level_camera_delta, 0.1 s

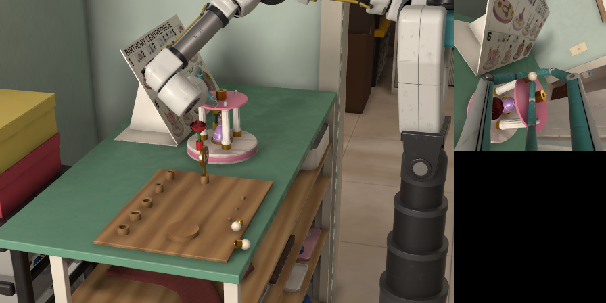R -84 647 1896, 11 29 95, 90 -44 3, 22, tips 0 -14 198, 20 11 200, -11 12 199. Camera 813, -1 40 92, 100 2 0

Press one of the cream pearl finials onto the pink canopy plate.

R500500500500500500506t500497500i501501500m497502500
